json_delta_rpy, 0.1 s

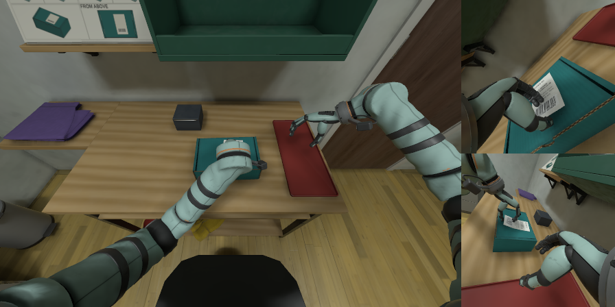R 512 -238 937, -22 28 -94, 61 79 9, 58, tips 13 4 105, 18 75 106, 3 75 106. L 484 -5 869, 14 2 -99, -98 -13 -14, 31, tips 12 -13 104, 17 -57 105, 4 -58 105. Base. Head 0 43. Camera 167 -2 1313, 60 0 -80, 0 -100 0

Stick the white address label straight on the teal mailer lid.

{"right": {"grip": 0.73}, "left": {"position": {"x": 0.3, "y": 0.0, "z": -1.3}, "rotation": {"roll": -0.5, "pitch": 3.9, "yaw": 0.0}, "grip": 0.32, "thumb": {"thumb_x": 0.0, "thumb_y": -3.0, "thumb_z": -0.2}}}
